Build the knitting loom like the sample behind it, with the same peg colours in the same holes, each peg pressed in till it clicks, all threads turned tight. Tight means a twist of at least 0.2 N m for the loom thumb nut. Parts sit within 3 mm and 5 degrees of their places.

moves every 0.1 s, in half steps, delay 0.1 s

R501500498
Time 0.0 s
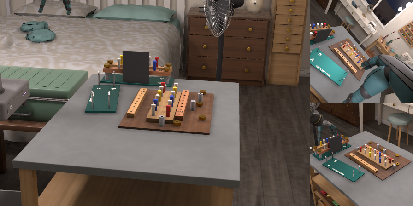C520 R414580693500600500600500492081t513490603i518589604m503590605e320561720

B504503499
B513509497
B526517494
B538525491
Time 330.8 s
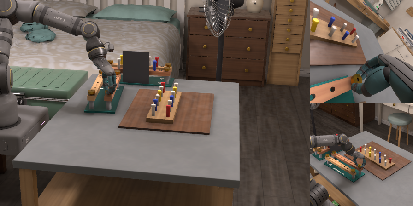C520 R461646679501600501546501411018t513524604i518555605m504553605e368584710

R501500498499646502500
R501500498501634503500
R501498498501618503500
R501498498501584503500m500497499
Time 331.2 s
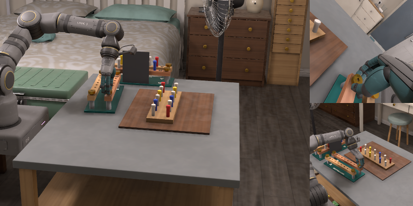C520 R461646679501600501468501405018t512523604i518554605m504553605e387598719

hold
hold
hold
hold
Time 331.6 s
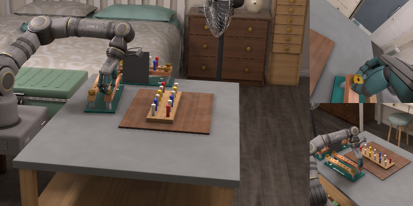C520 R461646679500600500443500418018t512523604i518554605m503553605e397602717

R501498498500486500500t503514496i500492497
R501500498500464500500t501506499i500497499m500499500
R501498498501426498500t500499500i500501500m500501500
R501498498501392498500i500501500
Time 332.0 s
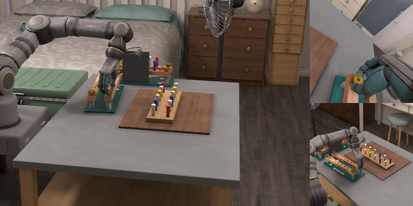C520 R461646679500600500451500413019t512523604i518555605m503553605e396602717

R501498498501366498500t500499500i500502500m500502500
R500498500500356500500t500498500i500502500m500502500e375418470
R498498499498354499500t500498500i500503500m500503500
R498498499498354499500t499498500i500502500
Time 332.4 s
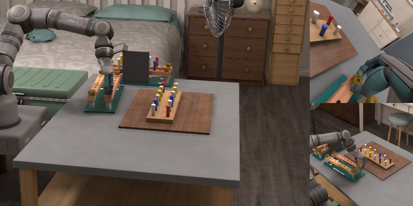C520 R462646679500600501522501402024t513520604i518557605m503556605e379593718

R500500500499354497500
R500500500499356497500m500502500
R500504500499364497500t501500500
R500506500498372499500t501500500i500501500
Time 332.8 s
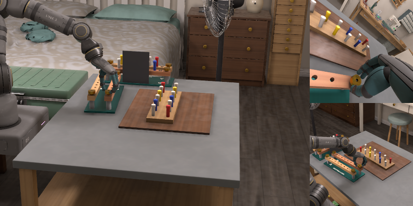C520 R461645679501600501586500450027t512519604i518559605m503558605e363577699

R500510500498382499500
R501508498498388499500
R502504496498390499500
R502500496499380497500
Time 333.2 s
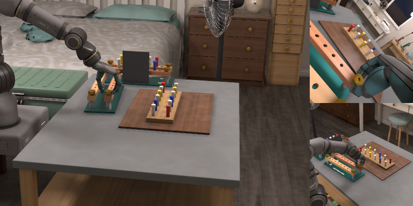C520 R461646679500600501599500514028t513519604i518560605m503559605e363570676

R504498497499368497500
R504496497502358496500
R504496497502356496500
R502498496502354496500
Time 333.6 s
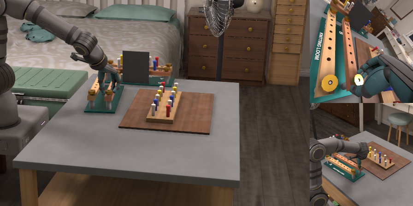C520 R461646679499600500564500577028t513519604i518560605m503559605e373570668

R500500496501354498500
R499500497501354498500
R499500497500356500500
R499500497500366500500
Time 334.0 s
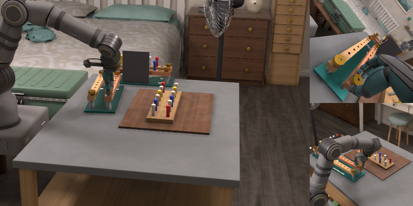C520 R461646679501600500486500599028t513519604i518560605m503559605e392575662

R501500498500382500500
R501498498500418500500
R501498498500454500500
hold
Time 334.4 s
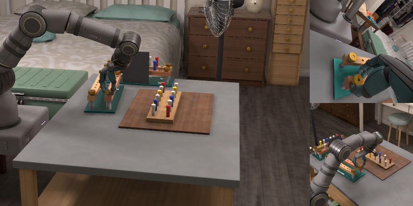C520 R461646679500600501431500572028t513519604i518560605m503559605e405583660

hold
hold
R500500500502516501500t500502500m500498500
R498500499502536501500t500505500i500496500m500495500
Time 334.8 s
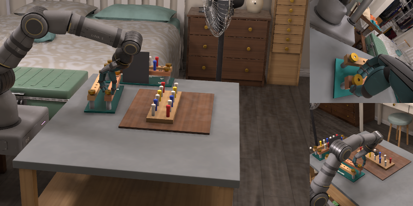C520 R461646679500600501428500569028t513519604i518560605m503559605e406584661

R498500499500574500500
R497498501500606500500t500504500i500496500m500496500
R500498500499632502500t500499500i500496500m501500500
R500498500501642503500t501506498i500498499m500498499
